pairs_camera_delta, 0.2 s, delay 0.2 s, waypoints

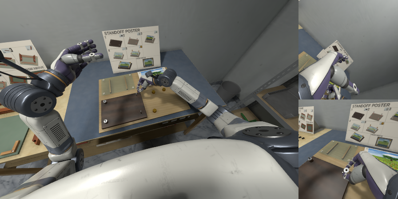R -67 -66 642, -57 63 53, -37 -77 52, 6, tips 16 31 124, 16 59 126, 6 45 63, -10 43 56, -22 41 51. L -185 -170 337, 83 -50 25, 55 63 -55, 96, tips 15 12 123, 21 -106 124, 4 -106 125, -13 -107 122, -28 -104 102. Base. Head -15 56. Camera 583, 0 -56 -83

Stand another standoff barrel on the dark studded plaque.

R: position x=-16 y=+8 z=-1 rotation rx=+0.0 ry=+0.2 rz=+0.6 grip=-6 thumb thumb_x=+2 thumb_y=+12 thumb_z=-3 index index_x=+2 index_y=-12 index_z=-4 middle middle_x=+0 middle_y=+0 middle_z=+1 ring ring_x=+0 ring_y=+0 ring_z=+0 little little_x=+1 little_y=-1 little_z=+0 | L: position x=+0 y=+0 z=+0 | base forward=+0 left=+1 turn_left=+0.0 | head pan=-0.7 tilt=-0.2
